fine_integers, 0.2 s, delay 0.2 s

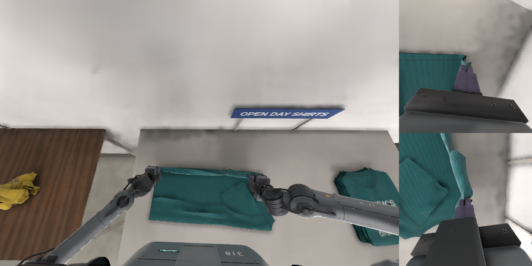R 259 -257 961, 40 1 -92, 92 -5 40, 3. L 294 246 864, 40 1 -92, 92 -4 40, 4. Base. Head 2 69. Camera 216 2 1677, 36 1 -93, 3 -100 0
25941,-25728,96056,20511,19507,4370,310,29431,24645,86354,20405,19600,4321,443,0,0,0,323,12000

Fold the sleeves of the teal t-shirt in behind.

24058,-25673,95821,20101,19212,5104,0,28906,24652,86457,20027,19223,4909,0,21,0,-1,323,12000
